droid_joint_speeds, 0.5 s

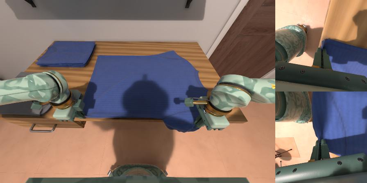R joints 120 64 -124 140 -122 88 -42, 343 -256 785, -12 0 -99, 99 0 -12, 4. L joints 92 66 -92 136 108 -102 13, 383 252 783, -1 0 -100, 100 0 -1, 3. Torso joints 188. Base. Head 0 54. Camera 210 0 1209, 58 0 -81, 0 -100 0

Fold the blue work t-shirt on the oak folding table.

[0.19, -0.12, 0.16, -0.32, 0.40, 0.22, -0.38, 0.99, 0.21, -0.15, 0.04, -0.33, 0.51, -0.21, -0.11, 1.00, 0.000, 0.000, 0.000, 0.000, 0.00, 0.00]
